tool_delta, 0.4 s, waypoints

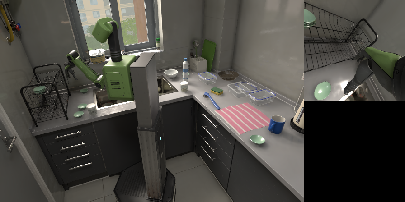R -719 615 1514, 6 100 3, -82 3 58, 96, tips 15 -9 124, 24 103 125, 6 102 126, -10 40 66. Base. Camera 1710, -4 51 86, 100 8 0

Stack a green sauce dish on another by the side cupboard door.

R433439586483505532500t500500500i500500500m500501500r500500500 B500500500
